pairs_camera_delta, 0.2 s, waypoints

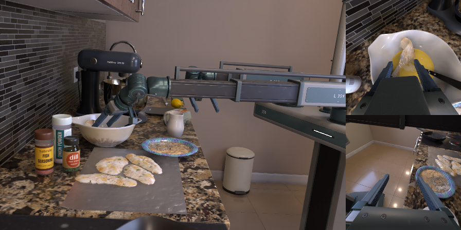R 139 -24 1388, 21 67 -71, -96 0 -28, 80. L -260 37 1246, -60 55 58, 62 -14 78, 60. Camera 419, 7 -97 -23

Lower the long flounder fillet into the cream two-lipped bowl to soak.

R: position x=+0 y=+0 z=-1 | L: position x=+15 y=-20 z=-15 rotation rx=+5.0 ry=-1.0 rz=+6.0
